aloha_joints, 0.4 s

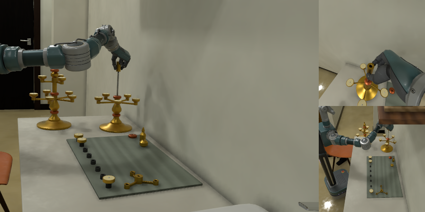R joints 99 55 -83 83 71 -64 74, 700 -270 319, 27 42 -87, 84 -54 0, 8, tips 15 29 124, 16 60 125, 7 45 63, -10 43 56, -22 42 51. Torso joints 631. Base. Camera -601 -1403 495, 81 55 -20, 57 -82 7
[1.735, 0.962, -1.452, 1.447, 1.245, -1.116, 1.292, 0.09, 0.015, 0.029, 0.124, 0.016, 0.060, 0.125, 0.007, 0.045, 0.063, -0.010, 0.043, 0.056, -0.022, 0.042, 0.051, 0.631, 0.000, 0.000, 0.000]

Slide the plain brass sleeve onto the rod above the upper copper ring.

[1.717, 0.968, -1.453, 1.454, 1.235, -1.100, 1.298, 0.00, 0.017, 0.048, 0.118, 0.019, 0.042, 0.118, 0.007, 0.045, 0.063, -0.010, 0.042, 0.056, -0.021, 0.041, 0.051, 0.631, 0.000, 0.000, 0.000]
